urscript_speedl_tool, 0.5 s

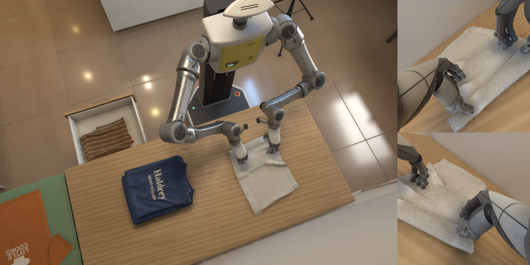R 247 1625 432, 7 100 7, 42 3 -91, 26, tips 15 29 134, 25 71 135, 6 72 135, -12 72 131. L 404 1639 500, -9 100 0, -25 -2 97, 75, tips 11 -5 134, 25 -96 135, 7 -97 135, -11 -91 131. Base. Camera 2459, 0 94 33, 100 0 0

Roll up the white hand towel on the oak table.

speedl(in_tool([-0.001, 0.010, 0.001, 0.01, 0.00, 0.00]), a=5) # right
rq_move(209) # right
set_thumb([0.001, 0.007, -0.001]) # right
set_index([0.000, -0.004, 0.000]) # right
set_middle([0.000, -0.008, -0.001]) # right
set_ring([0.000, -0.002, 0.000]) # right
speedl(in_tool([0.000, 0.000, 0.000, 0.00, 0.00, 0.00]), a=5) # left
rq_move(71) # left
set_thumb([0.000, 0.000, 0.000]) # left
set_index([0.000, 0.000, 0.000]) # left
set_middle([0.000, 0.000, 0.000]) # left
set_ring([0.000, 0.000, 0.000]) # left
set_base([0.000, 0.000, 0.000])
